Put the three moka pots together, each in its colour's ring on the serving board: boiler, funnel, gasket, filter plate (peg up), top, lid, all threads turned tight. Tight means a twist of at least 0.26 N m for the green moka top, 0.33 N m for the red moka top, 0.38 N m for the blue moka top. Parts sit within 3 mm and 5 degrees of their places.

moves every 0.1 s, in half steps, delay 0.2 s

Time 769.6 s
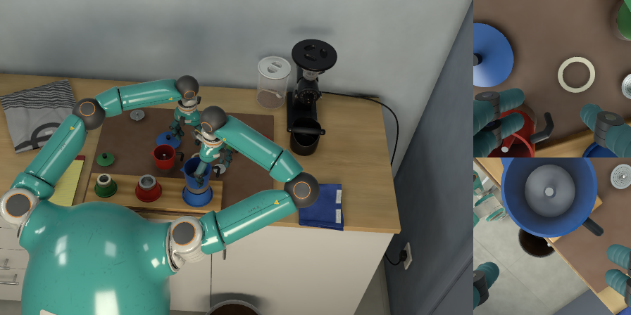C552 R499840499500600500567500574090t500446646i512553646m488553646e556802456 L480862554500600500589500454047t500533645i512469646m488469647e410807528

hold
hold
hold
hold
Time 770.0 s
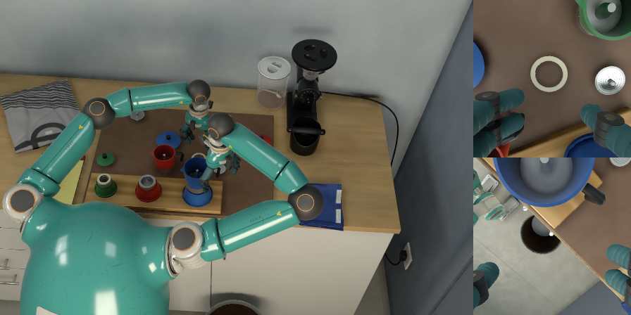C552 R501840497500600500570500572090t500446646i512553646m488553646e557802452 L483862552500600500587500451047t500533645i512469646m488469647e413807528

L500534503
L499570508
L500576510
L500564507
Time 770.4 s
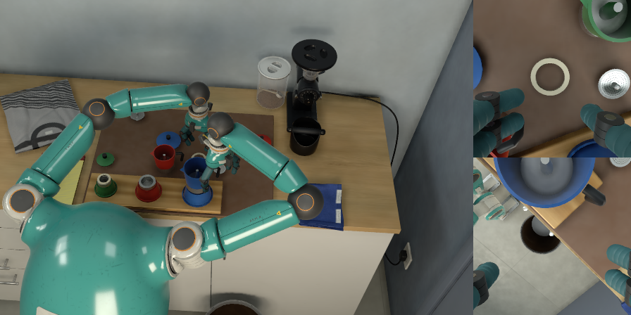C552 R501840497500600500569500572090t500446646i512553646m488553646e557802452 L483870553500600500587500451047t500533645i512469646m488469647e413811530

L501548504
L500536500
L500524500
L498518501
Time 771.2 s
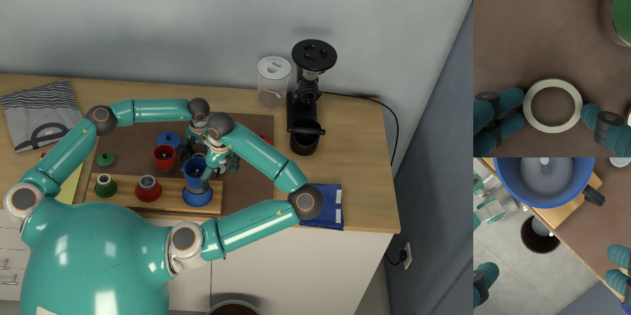C552 R501840497500600500570500572090t500446646i512553646m488553646e557802452 L483884554500600500587500451047t500533645i512469646m488469647e413818532

hold
hold
hold
L498500501
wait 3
Rt500510500i500491500m500491500 L500500500500502500500t500492500i500508500m500509500
Rt500514500i500487500m500487500 Lt500488500i500512500m500512500
Rt500512500i500488500m500487500 L500500500500502500500
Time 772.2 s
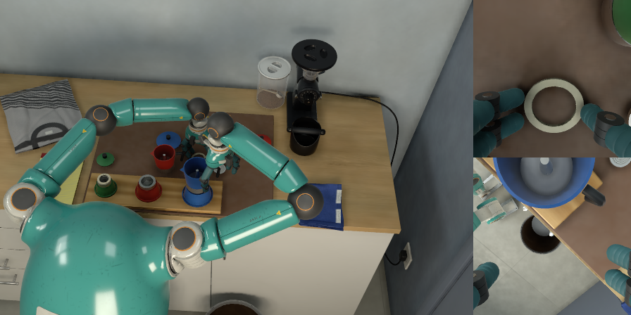C552 R501840497500600500570500572090t500446646i512553646m488553646e557802452 L483884554500600500587500451047t500533645i512469646m488469647e413818532

Ri500488500m500488500 Lt500497499i500502499m500503499
Ri500488500m500488500 L502502499t500495498i500504498m500504498
Rt500502500i500488500m500488500 Lt500493497i500506498m500506498
Rt500509500i500495500m500495500 Lm500506498
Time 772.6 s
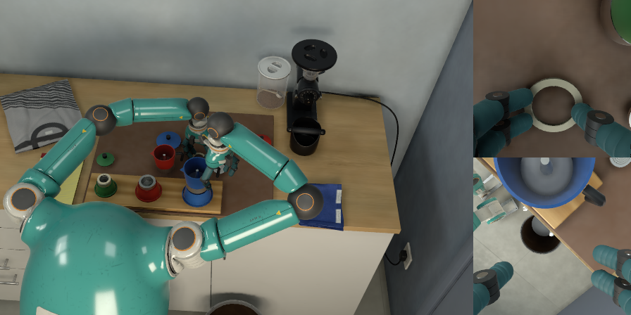C552 R501840497500600500570500572064t500459646i512540646m488540646e557802452 L483883554500600500586500450032t500525646i512476647m488476647e412818532

Rt500511500i500495500m500496500 L500494500i500506499
Rt500503500i500498500 L500464500500498500500
Rt500504499i500493499m500493499 L499426498
Rt500502500i500499500m500499500 L490400490500498500500
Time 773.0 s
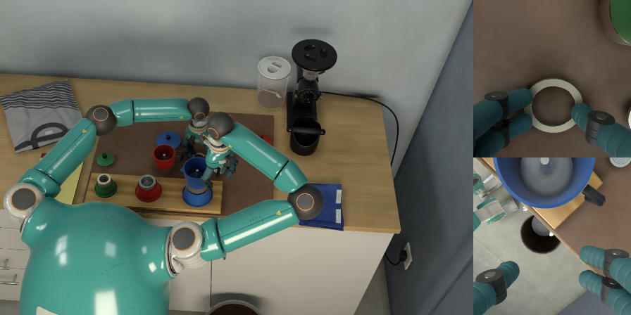C552 R501840497500600500570500572048t500466646i512531647m488530646e557802452 L483883554500600500586500450032t500525645i512476646m488476646e413818532

R499496506500502500500t500506499i500498500m500498500 L480394480
R499478533500516500500t500503500i500501500m500502500 L463400463
R501460566500532500500i500501500m500501500 L445412446
R502454590500544500500 L434428437e426438507
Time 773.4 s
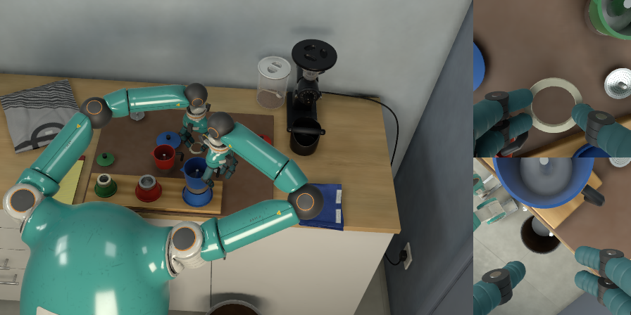C552 R501840498500600500570500571040t500470645i512527646m488527646e557802452 L481863552500600500587500451032t500525645i512476647m488476646e410807530

R502464600500550500500 L427440427e421442504
R500518592502546499500 L422458421e420454502
R502574578502540499500 L417476417e421464501
R504604566502534499500 L417498417
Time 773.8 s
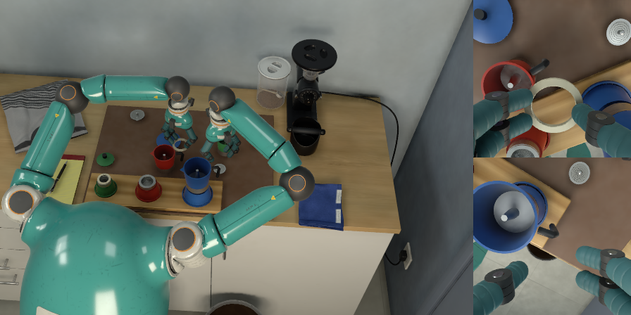C552 R501832518499600499590501543039t500471645i512528646m488528646e550800469 L465845536501600501587500451032t500525645i512476647m488476646e389791532

R502610560502528499500 L420512418
R501612559502528499500e495536531 L430524428
R501606556503528500500e491532532 L444524444
R501594549503524500500 L470516470
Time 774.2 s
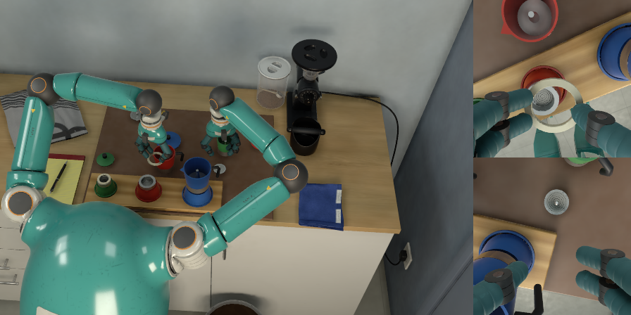C552 R501854533500600499598500519039t500471645i512528646m488528646e548808477 L448845518501600501587500451032t500525645i512476647m488476646e373787532

R501576539501518502500 L493506490
R501542522500510500500
R502512506502504499500 L500500500
hold
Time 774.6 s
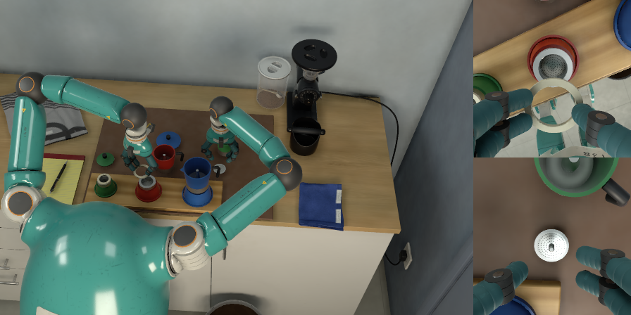C552 R501872542500600499600500503039t500471645i512528646m488528646e547813482 L442848512501600500587500451032t500525645i512476647m488476646e371787532

hold
R500516493 L505528511
R498534487 L510554520501500502500
R497536490 L510558520
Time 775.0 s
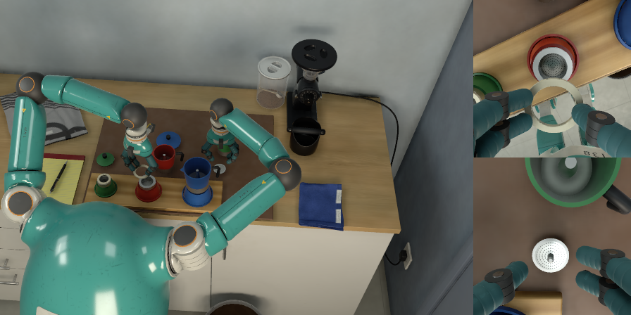C552 R502874543500600500600500502039t500471645i512528646m488528646e547814483 L442848512500600500587500451032t500525645i512476647m488476646e371787532

R499528496 L508550514e510520510
R500522497 L503540508e505512506
R500516500 L501532504
R500508500 L501524502
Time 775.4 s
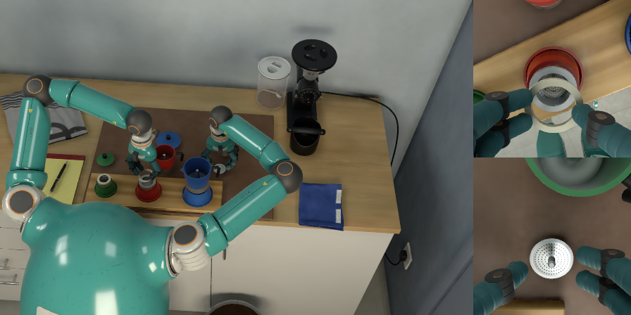C552 R501881541500600500600500502039t500471645i512528646m488528646e548817482 L444861516499600500587501451032t500525645i512476647m488476646e374793536

L500518500
L500510500
hold
hold
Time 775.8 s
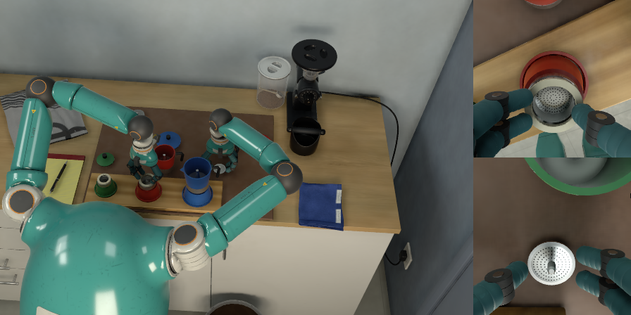C552 R501883541500600500600500502039t500471645i512528646m488528646e548818482 L444865516500600500587501451032t500525645i512476647m488476646e374795536

hold
Rt500508500i500492500m500492500 L500498500t500494499i500504499m500505499
R500500500500502500500t500511500i500489500m500489500 L500496500500502500500t500500499i500499500m500499500
Rt500511500i500489500m500489500 L500496500t500507500i500493500m500493500
Rt500501500i500499500m500499500 L500494500t500509500i500491500m500491500
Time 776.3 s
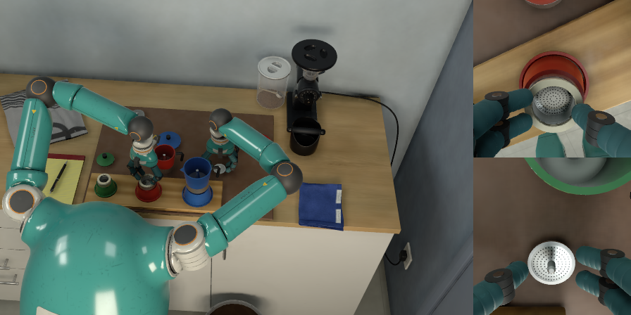C552 R501883541500600500600500501033t500475645i512525646m488525646e548818482 L444865516500600500587501451032t500525645i512476647m488476646e374795536

Rt500503499i500498499m500498499 L500490500
Rt500506497i500495498m500496498 L500486503
Rt500509497i500492498m500493498 L497478520
L491470542500498500500
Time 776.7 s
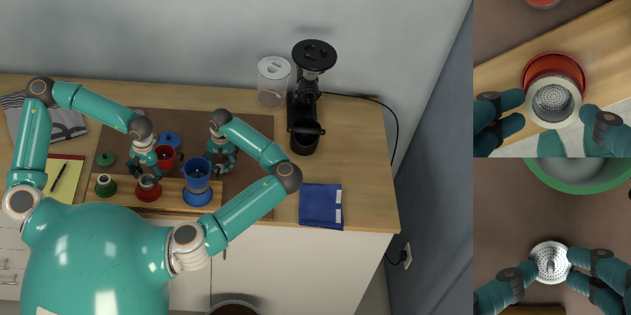C552 R501882541500600500600500501023t500480645i512520646m488519646e548818482 L444864516500600500587501450048t500533645i512468647m488468646e374794536

L483476572
R498494501 L479490600
R492462499 L476498612e468518506
R482426496500498500500 L476502612500500500500e475518506
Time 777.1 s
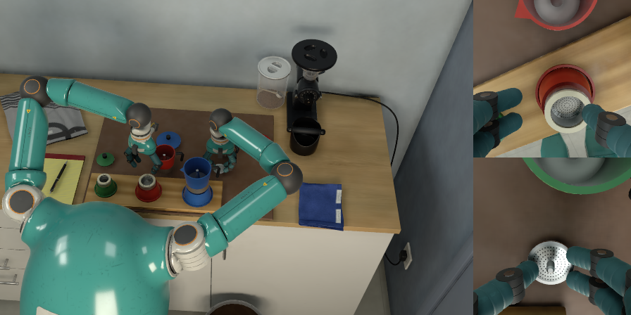C552 R501882540500600500600500501022t500480645i512520647m488519646e548817482 L441858528500600500587500451050t500534645i512467647m488467646e367796537

R459408488 L476506609e483520507
R435404483 L475512611e493526510
R422410478 L476518612502500499500e497526510
R413414477 L476522612e507524510
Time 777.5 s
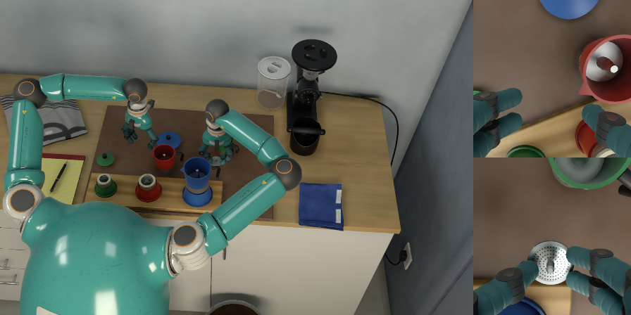C552 R495866539500600500600500502022t500480645i512520647m488519646e544809484 L436859553499600500587500451050t500534645i512467647m488467646e363801539

R404426474 L477522611
R397438471e442454533 L478526608
R390460469 L478532605
R385476468500500503500 L479534603502500499500
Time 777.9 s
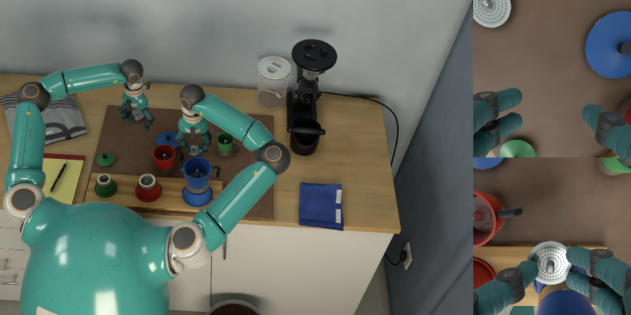C552 R478850534500600500600500502022t500480645i512520647m488519646e536802489 L431863575500600499587500451050t500534645i512467647m488467646e365806540

R383492469 L484534589
R382500468 L489526570
R381504466e410480534 L494514539
R379506467e401478528
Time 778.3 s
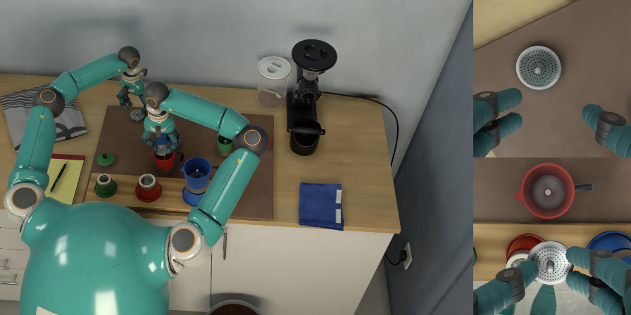C552 R449844526500600500600500502022t500480645i512520647m488519646e516795500 L425871599500600499587499451050t500534645i512467647m488467646e378816543

R379514467
R385520468
R403524472
R423522480
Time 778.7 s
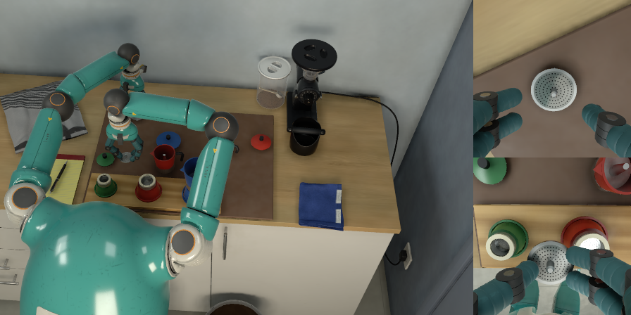C552 R423846518500600500600500502022t500480645i512520647m488519646e494792505 L424873602500600500587500451050t500534645i512467647m488467646e379817543

R457512489
hold
R500500500
hold
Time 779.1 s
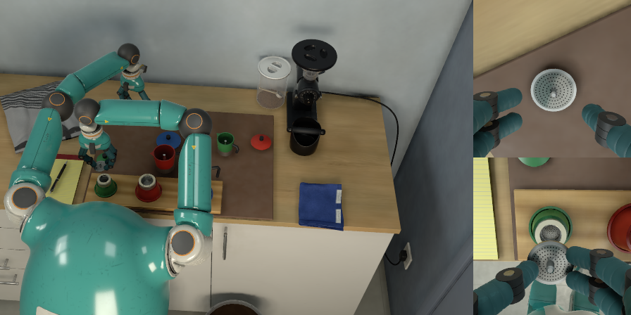C552 R409850514500600500600500502022t500480645i512520647m488519646e484792506 L424873602500600500587500451050t500534645i512467647m488467646e379816543

R500504500 L500504500
R502528503 L500520500
R505552506 L500538500
R503558508 L501540502
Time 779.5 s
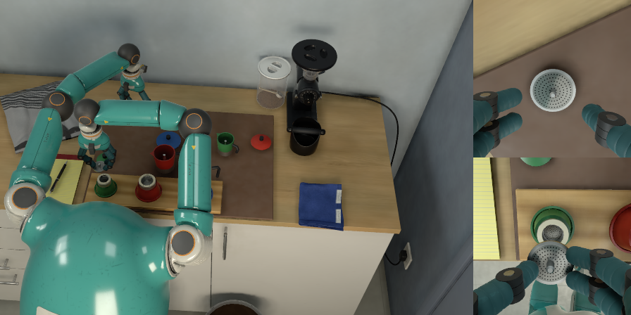C552 R409851515499600500600501502022t500480645i512520647m488519646e484794507 L424873602500600500587500451050t500534645i512467647m488467646e379817543

R502552506 L501530502
R501540502502500499500 L500520500
R500532500e497506502 L499516498
R500524500
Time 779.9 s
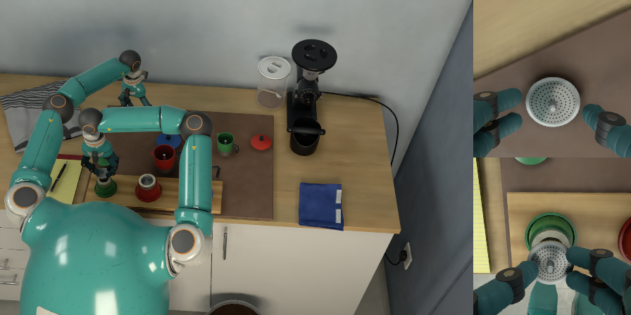C552 R410862516499600500600501502022t500480645i512520647m488519646e485798509 L425880602500600500587500451050t500534645i512467647m488467646e379820544

R500516500 L500502500
R500508500
hold
hold
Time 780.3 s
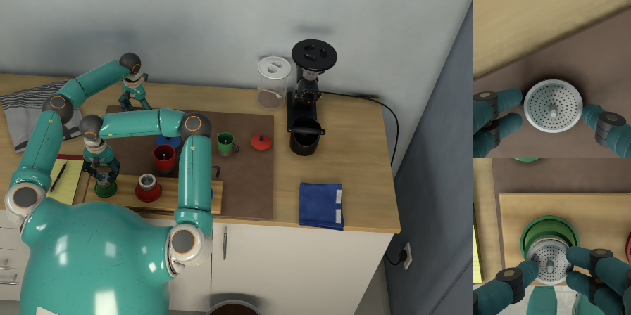C552 R410867516500600500600500502022t500480645i512520647m488519646e484800510 L425882602500600500587500451050t500534645i512467647m488467646e378821544

Rt500507498i500495499m500496499 L500502500500502500500t500492500i500508500m500508500
R500498500500502500500t500495500i500505500m500506500 Lt500489500i500512500m500512500
R500496500t500483500i500517500m500517500 L500500500500502500500t500489500i500512500m500512500
R500494500t500478500i500520500m500521500 Lt500501500i500500499m500499500
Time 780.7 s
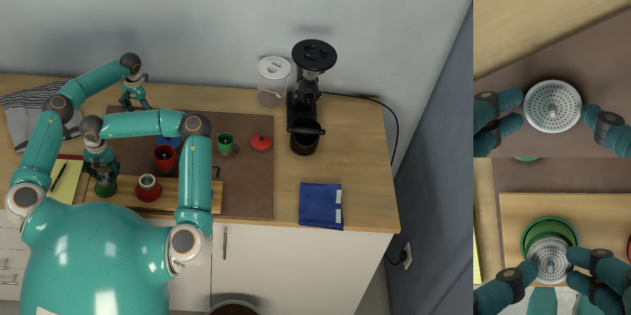C552 R410867516500600500600500501022t500480645i512520647m488519646e484800510 L425882602500600500587500450044t500531645i512470647m488470647e378821544

R501490502 Lt500496499i500504499m500503499
R502486503t500491500 Lt500494498i500505498m500505498
R515470507500494500500i500504500 Lt500491498i500507499m500507499
R533456515500488500500 Lt500491498i500508499m500507499
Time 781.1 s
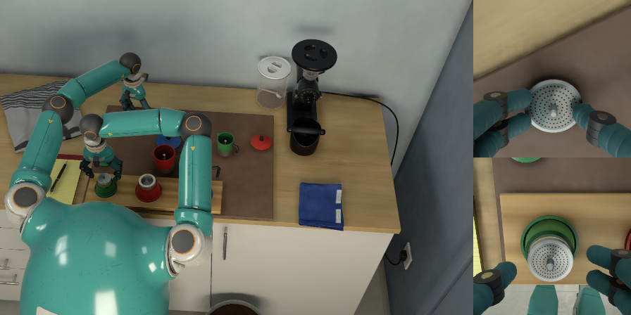C552 R410865516500600500600500501062t500459645i512539647m488539646e485799510 L425882602500600500586500450032t500525645i512475646m488476646e378821544

R565460531500480500500
R593470546499474498500
R606480553499470498500 Li500507498
R609488554499468498500 L500498497
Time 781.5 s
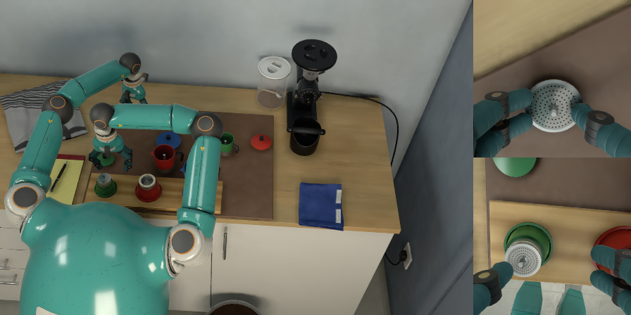C552 R423857523500600500599500515065t500458645i512540647m488540646e497798508 L425882602500600500586500450032t500525645i512476647m488476647e378821544

R609494554500468500500 L503474480500498500500
R609498554500470500500e577518476 L508446457
R611500553499470498500e569512472 L514436428500498500500
R609502554500468497500e558516475 L518442403
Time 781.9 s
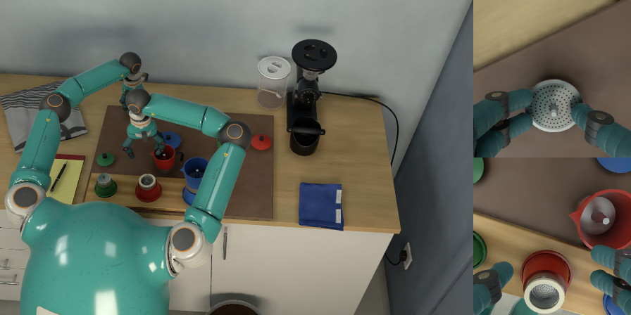C552 R445855533499600500593501536065t500458645i512540647m488540646e512802505 L425878599500600500587500451032t500525645i512476647m488476647e376819544

R609504554500468497500 L519448394
R609506554500468500500 L521450390e465452483
R609510554500468500500 L522452387
R609514554500468497500 L522456387
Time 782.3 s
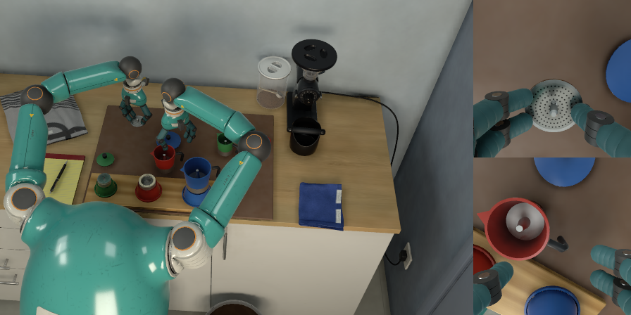C552 R469856545500600500583500556065t500458645i512540647m488540646e526806499 L429866578500600501587500451032t500525645i512476647m488476647e366809542

R605522552500468497500 L522460387
R604528550502470499500 L522462387
R592528544500474500500 L522466385e509464486
R569522533500480500500 L524470383e518462484
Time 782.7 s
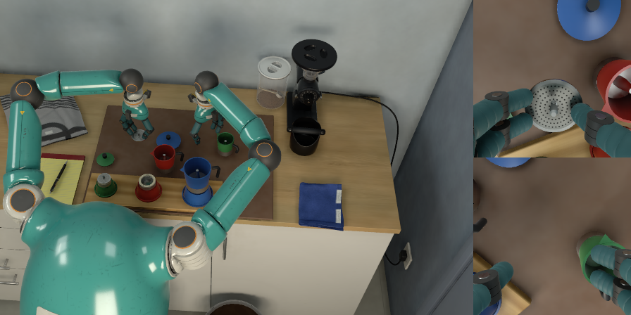C552 R496861559500600500565500576065t500458645i512540647m488540646e534812495 L435855550500600501587500451032t500525645i512476647m488476647e362798537

R537512520502488499500 L524474383e525464484
R512504506 L522480387e531468485
L519482401e531470485
L515488419498500501500
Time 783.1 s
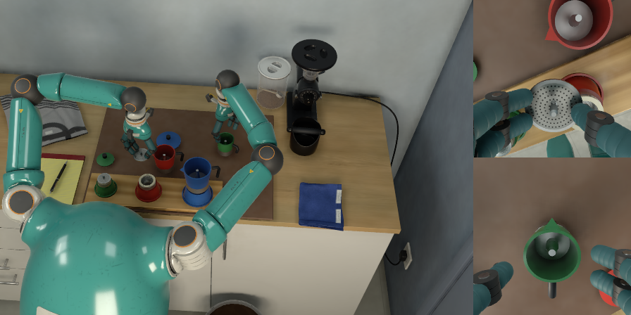C552 R505864564499600500557501582065t500458645i512540647m488540646e535815495 L440850527500600501587500451032t500525645i512476647m488476647e365792535

L508494457
L503498488
hold
hold
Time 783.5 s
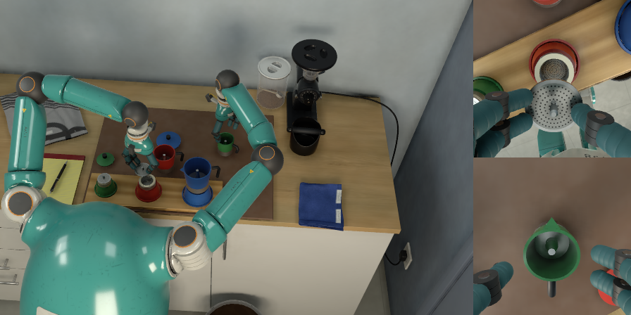C552 R505864563500600500557500582065t500458645i512540647m488540646e535814495 L443848513500600501587500451032t500525645i512476647m488476647e371787532

R500522497 L503528508
R502544496 L508554514
R502546499499500498500 L508560514
R502534499 L507550512
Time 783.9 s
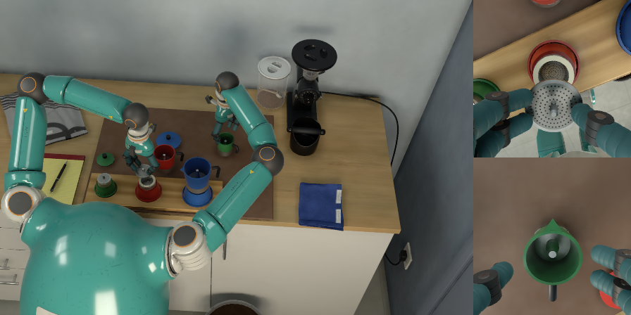C552 R505867563500600500557500582065t500458645i512540647m488540646e535815495 L443852514500600500587500451032t500525645i512476647m488476647e371788533

R499524498 L502540506
R500518500 L501530502
L500522500
R500502500 L500518500e498500501
